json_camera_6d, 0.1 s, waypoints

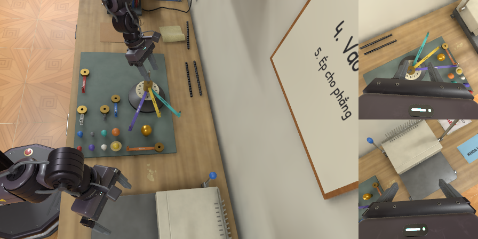R -160 222 664, 30 61 73, -32 79 -53, 110. L -105 -176 974, 31 65 70, -41 75 -52, 52. Base. Camera 984, 16 -50 -85
{"right": {"position": [-0.160, 0.222, 0.664], "rotation": [0.899, 0.072, -0.433, -0.316, 0.790, -0.525], "gripper": 0.110}, "left": {"position": [-0.105, -0.176, 0.974], "rotation": [0.857, 0.125, -0.499, -0.410, 0.752, -0.516], "gripper": 0.052}, "base": [0.000, 0.000, 0.000]}

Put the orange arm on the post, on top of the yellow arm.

{"right": {"position": [-0.159, 0.223, 0.664], "rotation": [0.901, 0.076, -0.427, -0.316, 0.789, -0.526], "gripper": 0.110}, "left": {"position": [-0.079, -0.059, 0.950], "rotation": [0.860, 0.120, -0.496, -0.402, 0.757, -0.515], "gripper": 0.052}, "base": [0.000, 0.000, -0.001]}
